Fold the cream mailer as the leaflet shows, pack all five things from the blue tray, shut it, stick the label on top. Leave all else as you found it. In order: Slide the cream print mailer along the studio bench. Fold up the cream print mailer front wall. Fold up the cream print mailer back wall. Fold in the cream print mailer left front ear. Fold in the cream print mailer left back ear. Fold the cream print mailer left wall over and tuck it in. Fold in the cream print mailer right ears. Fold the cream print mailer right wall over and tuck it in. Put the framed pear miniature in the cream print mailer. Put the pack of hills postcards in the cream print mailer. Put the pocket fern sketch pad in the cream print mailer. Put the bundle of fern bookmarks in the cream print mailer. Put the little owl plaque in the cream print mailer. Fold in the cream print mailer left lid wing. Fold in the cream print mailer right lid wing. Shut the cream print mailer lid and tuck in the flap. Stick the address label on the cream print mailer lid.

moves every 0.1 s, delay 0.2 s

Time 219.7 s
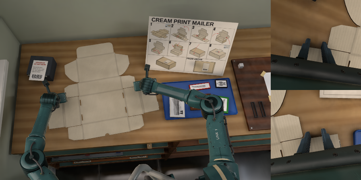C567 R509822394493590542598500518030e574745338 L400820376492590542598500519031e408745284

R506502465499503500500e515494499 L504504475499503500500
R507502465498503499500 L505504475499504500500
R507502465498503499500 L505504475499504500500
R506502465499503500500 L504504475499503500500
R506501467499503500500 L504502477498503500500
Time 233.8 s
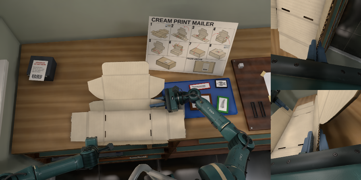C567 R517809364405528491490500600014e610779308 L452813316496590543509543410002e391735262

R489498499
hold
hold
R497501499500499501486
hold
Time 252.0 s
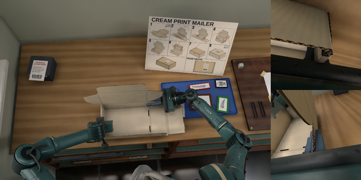C567 R513809364404527491491500600002e608780309 L460819343502591542400506492010e408727285

hold
R509498502500501497510
R526494504500502494500
R535493502500502492514
R532495496501501492500
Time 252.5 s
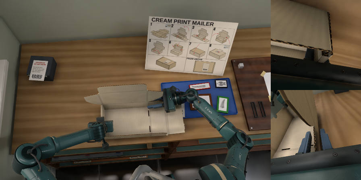C567 R515809364405530491491500600029e610778309 L460819343501591542400505492010e408727286

R522498484501500494513
R511501469500500496500
R497504461499500498509
R483504462
R470504471
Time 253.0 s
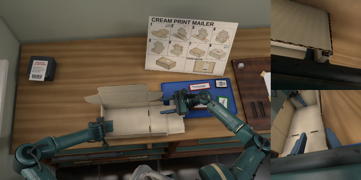C567 R529806357409541494493499600052e625769303 L460819343501591542400505491010e408727286

R462502483
R480500493500501500512
R519499498500503498500
R548498500500507497515
R556497497500511496500
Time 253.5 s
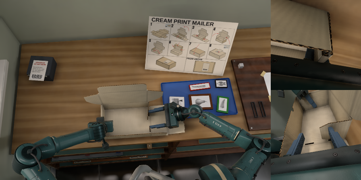C567 R517807343409542494494500600070e625771301 L460819343501591542401505491010e408727286

R546497492500515497516
R528497485501517498500
R517497481501519499500
R508499486500516499500e508470494
R494502499
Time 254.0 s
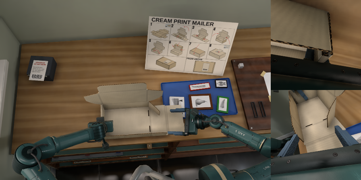C567 R540805339413547515517499599098e642750288 L460819343501591542400505491010e408727286

R483502511500502501500
R480503518500500502497
R483505526500498502500
R483506530500496501491
R476505526500492501500
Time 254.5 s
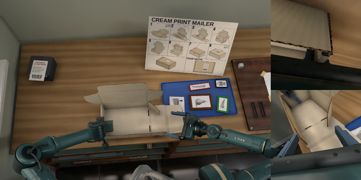C567 R537805339416546528531499595097e642747291 L460819343500591541401504491010e408727286

R468503518500487501500
R463502506500483501500
R461501497500483501510
R461501492499486502500
R460502491499489504516
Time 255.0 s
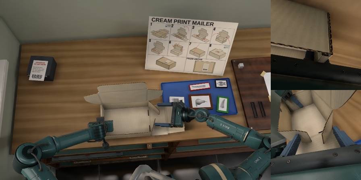C567 R522807349411543511511499599088e630763301 L460819343500591541401504490010e409727286

R459503492499492504500
R464503495499495503500
R481502498
R495501500
hold
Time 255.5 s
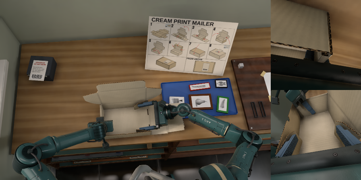C567 R502808345408538493493500600105e615773309 L460819343499591541401504489010e409727286

R507500501500500500494
R524500501
R539500501500500500491
R544499502
R544499504
